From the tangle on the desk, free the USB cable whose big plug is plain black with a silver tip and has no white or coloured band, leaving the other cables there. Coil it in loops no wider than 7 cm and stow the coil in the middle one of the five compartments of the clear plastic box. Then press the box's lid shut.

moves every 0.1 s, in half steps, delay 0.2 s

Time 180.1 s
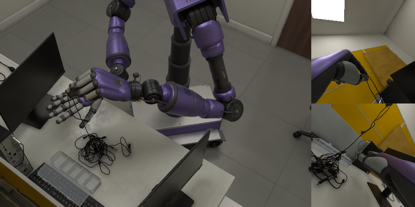C551 R405862518449580468437440450086t620654651i560756663m510775671r460759663l414715646e458805681 L418761478409539484539592507000t529425718i532405721m511421609r482425598l461426589e603824509

R531502519482514521500e564536487
R526500518486514519500e560528485
R522500511490510515500e550520483
R513502507494506510500e531510485
R506502503
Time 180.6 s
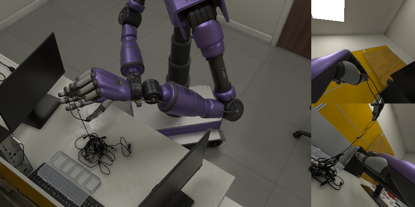C551 R411861523432563463445422469086t620654651i560756663m510775671r460759663l414715646e475816680 L418761478409539484539592507000t529425718i532405721m511421609r482425598l461426589e603824510

hold
R501498502
hold
hold
hold
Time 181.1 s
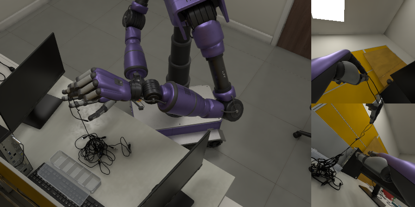C551 R412861523429560463447420471086t620654651i560756663m510775671r460759663l414715646e476817680 L418761478409539484538592507000t529425718i532405721m511421609r482425598l461426589e603824510

R501500502
hold
hold
hold
L525510491501498497500
L544522480502494492500
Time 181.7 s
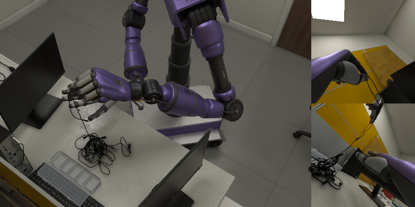C551 R412862523429560463447420471086t620654651i560756663m510775671r460759663l414715646e476817680 L418761478409539484538592507000t529425718i532405721m511421609r482425598l461426589e603824510

L562530472503492489500
L569534468503492489500
R501498502 L573540466502490487500e539488521
L574542465502490487500e533492527
L573542466504490486500e531492526
